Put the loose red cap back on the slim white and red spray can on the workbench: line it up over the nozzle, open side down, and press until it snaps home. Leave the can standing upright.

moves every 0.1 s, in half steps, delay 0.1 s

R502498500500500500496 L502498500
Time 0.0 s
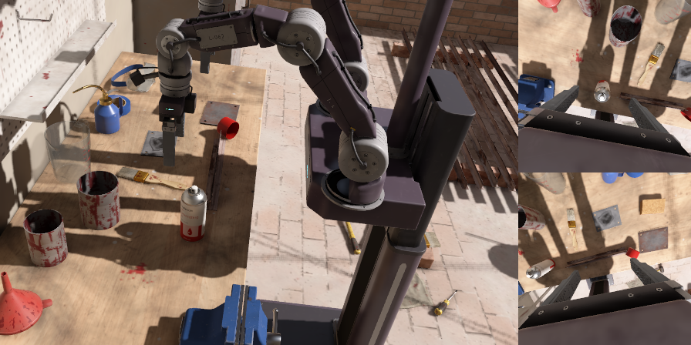C537 R482661581500600500506500600110e545591574 L470676494500600500506500600110e532596484

R507506511500504500500 L502496489
R513520528500510498491 L501494471
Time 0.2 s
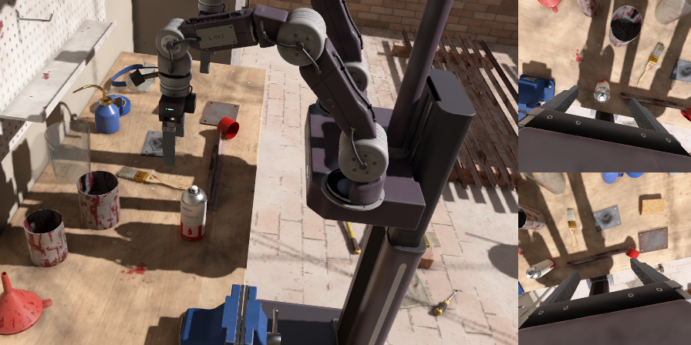C537 R482661581500600500506500600110e545591574 L470676494500600500506500600110e532596484

R518538549499516496500 L501488451
R521556565497520495496 L498486433
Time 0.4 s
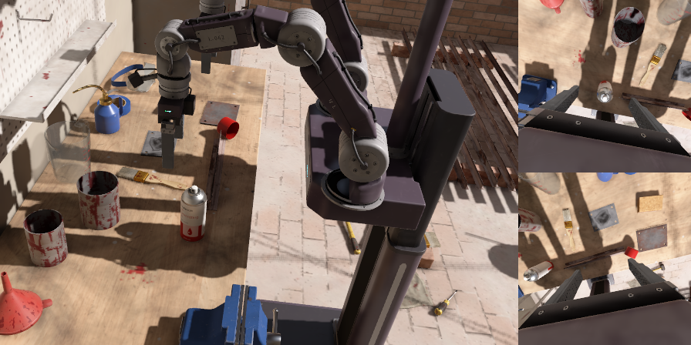C537 R483664585501600500511500599101e546591575 L470676490500600500506500600110e532596483

R523568571497524495500 L496484423
R522572569499524494496 L498482420
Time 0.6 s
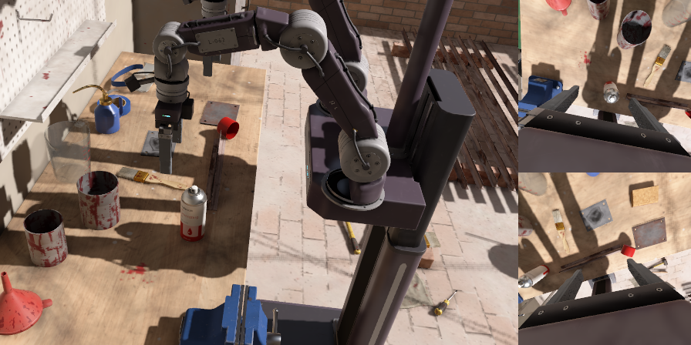C537 R485671592503600498519502598097e545592578 L469674483500600500506500600110e532596480

R521576565501524494500 L498484433
R521578561499524494495 L500488449
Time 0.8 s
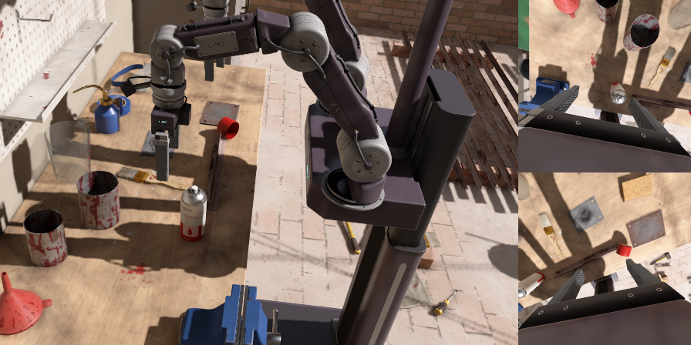C537 R487679599505600496528502596093e543593582 L469672475500600501506499600110e532596477

R520582559499526494500 L501494471
R520584557499526494496 L502496489
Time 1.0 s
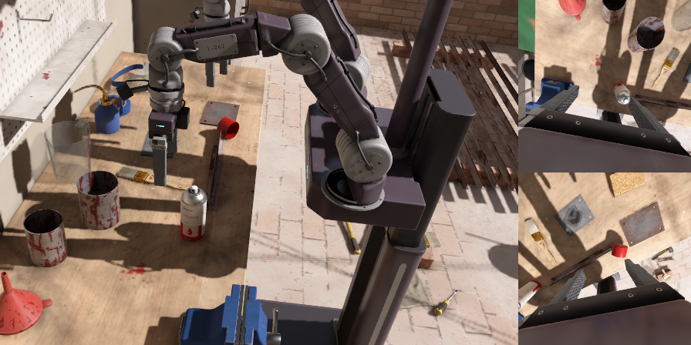C537 R489688606507600495536502593088e540596586 L468672470500600501506499600110e532596474

R519588553499524494500
R517588547499524494500 L502500500
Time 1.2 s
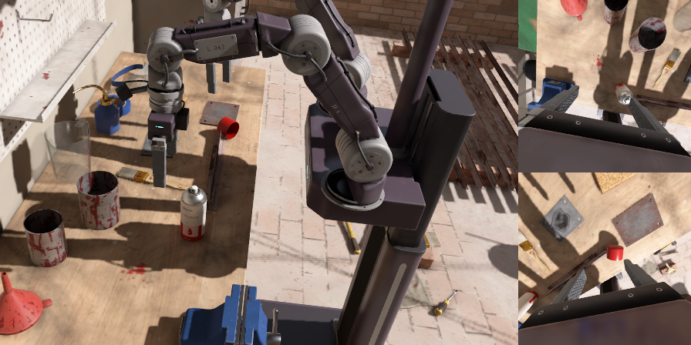C537 R491697612509599493545502589084e537600590 L468671469500600500506500600110e532596474

R517590539501524494500
R518594531501524496500
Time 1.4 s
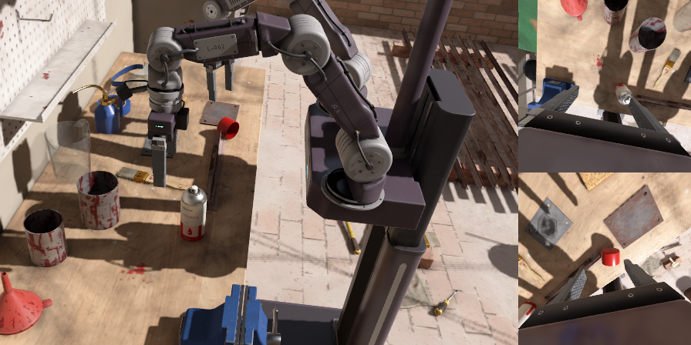C537 R493707616511599491553502585084e534604595 L468671470500600500506500600110e532596474

R515584519499522496500
R512564509499516496500
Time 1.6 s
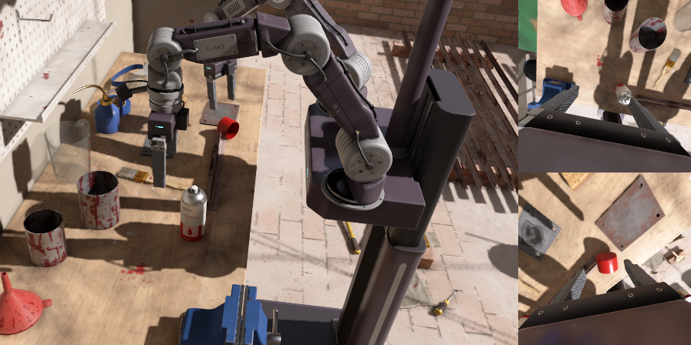C537 R495717619513599490560501580084e531610599 L468672469500600500506500600110e532596474

R507538503500510498500
R504514499
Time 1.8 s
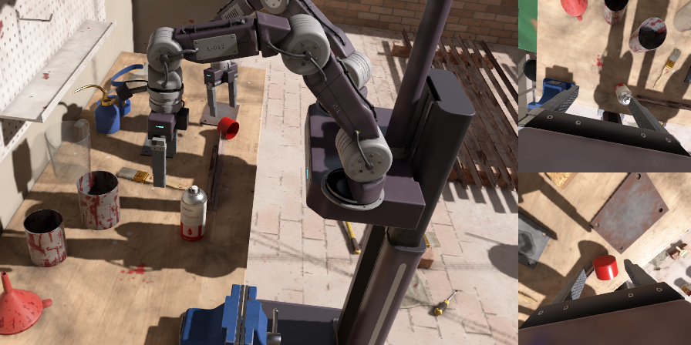C537 R496723620514598488564500577084e528615602 L468672470500600500506500600110e532596474

hold
hold
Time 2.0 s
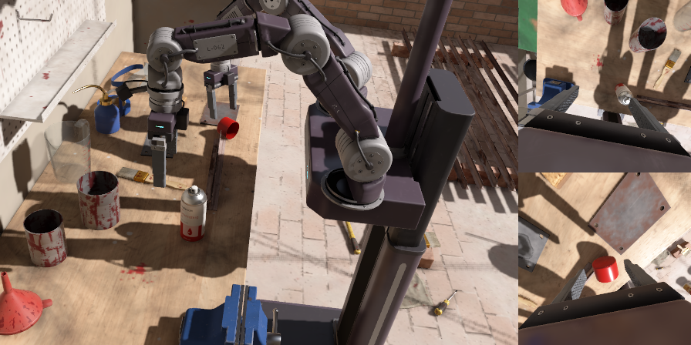C537 R495724620513598488565500576084e528616603 L468672470500600500506500600110e532596474

hold
L502498500
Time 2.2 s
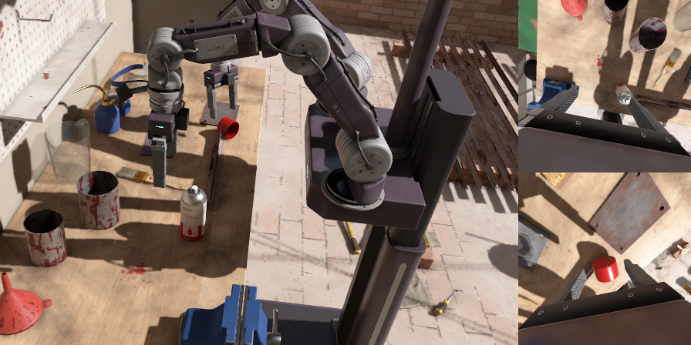C537 R495724620513598488565500576084e528616603 L468671469500600500506500600110e532596474

R503498497 L504498499
hold
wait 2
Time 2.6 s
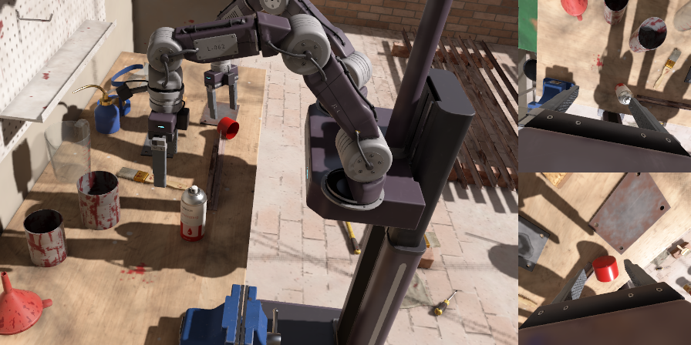C537 R496724620513598488565500576084e528615602 L469671469500600500506500600110e532596474

R505520495
R508542490
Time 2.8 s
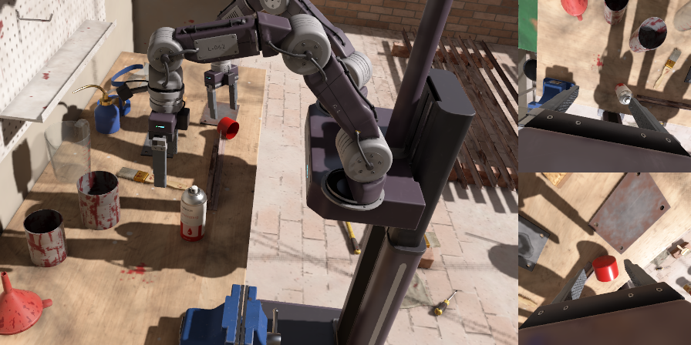C537 R496725620513598488565500576084e528615602 L469671469500600500506500600110e532596474

R508552490
R508550492
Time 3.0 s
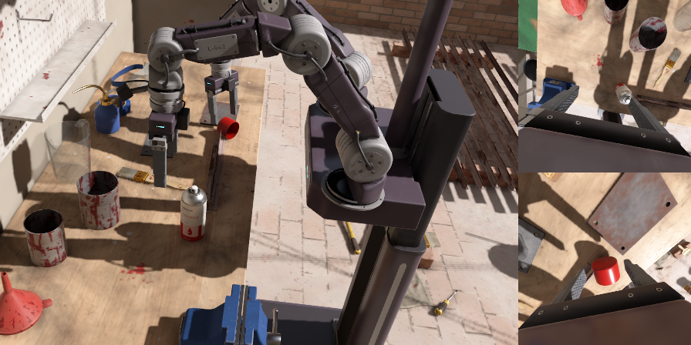C537 R497730619514598488565500576084e527618603 L469671469500600500506500600110e532596474

R507538494
R505522495
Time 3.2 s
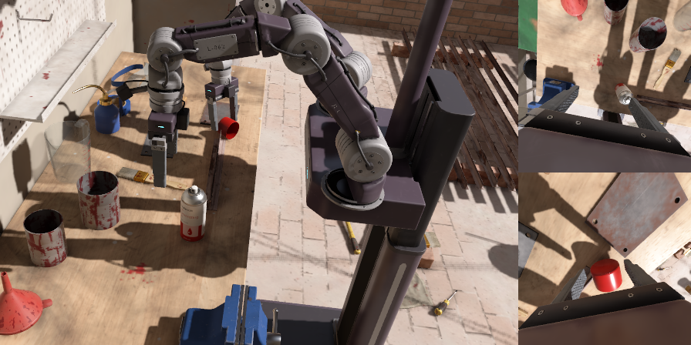C537 R497735618514598488565500576084e525621604 L469671469500600500506500600110e532596474

R503508497
hold
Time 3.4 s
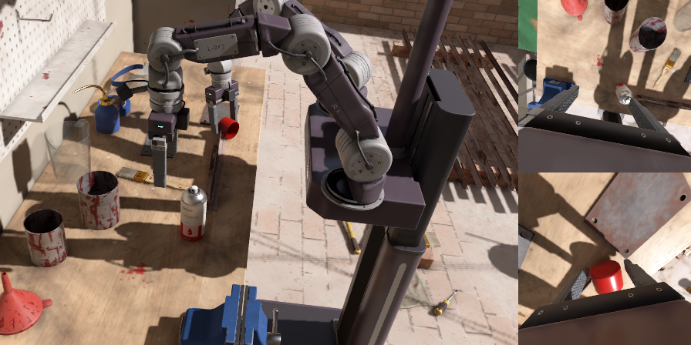C537 R497737618514598488565500576084e525622604 L469671470500600500506500600110e532596474

hold
R502498500502500501474
hold
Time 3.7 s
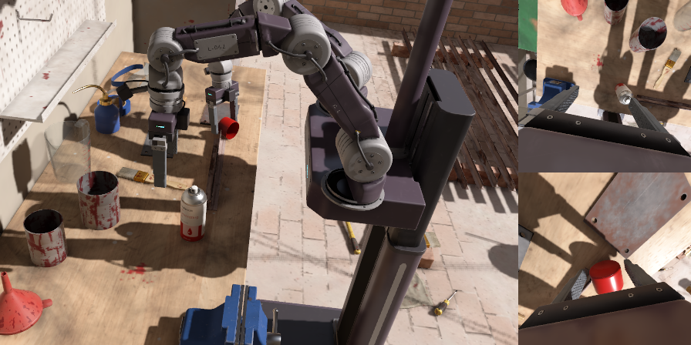C537 R497737618513598488565500576084e525622604 L469671469500600500506500600110e532596474

R502498500500500500500
hold
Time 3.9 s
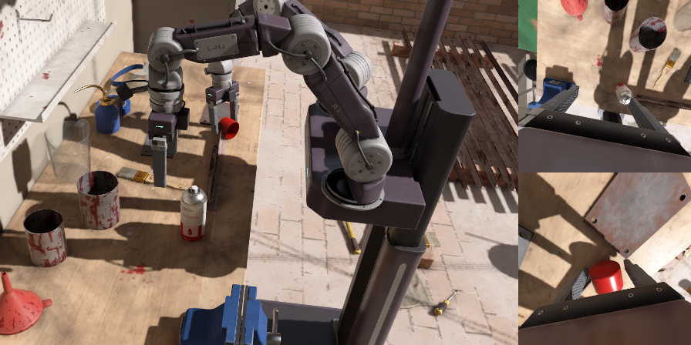C537 R497738618513599489565500576070e525622604 L469671469500600500506500600110e532596474

hold
hold
